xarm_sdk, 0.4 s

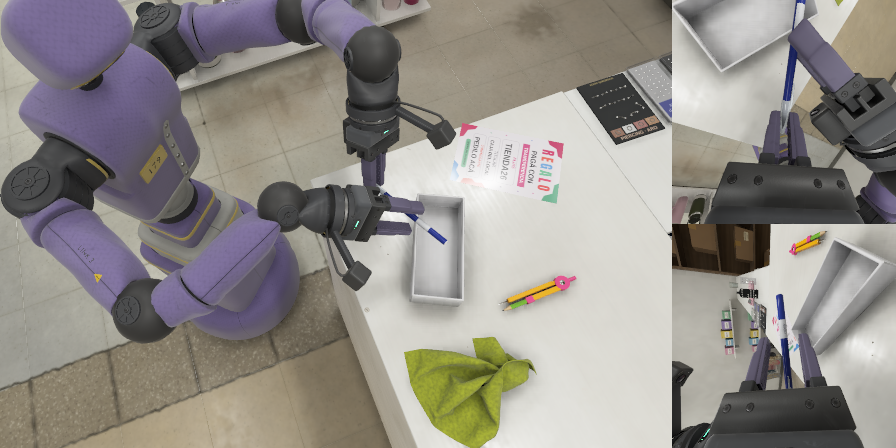R 547 16 117, 80 44 -40, -17 -47 -87, 32. L 480 52 121, 21 -41 -89, -30 -89 35, 8. Camera 589 -245 693, -21 34 -92, 91 42 -5
right.set_servo_cartesian([546.7, 16.1, 116.6, -114.7, -17.5, -53.3])
right.set_gripper_position(398)
left.set_servo_cartesian([480.2, 51.8, 120.6, 158.7, -17.8, -11.6])
left.set_gripper_position(103)

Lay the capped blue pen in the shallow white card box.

right.set_servo_cartesian([536.4, -27.3, 126.0, -114.7, -17.5, -53.3])
left.set_servo_cartesian([479.6, 51.7, 121.0, 158.7, -17.8, -11.6])
left.set_gripper_position(0)
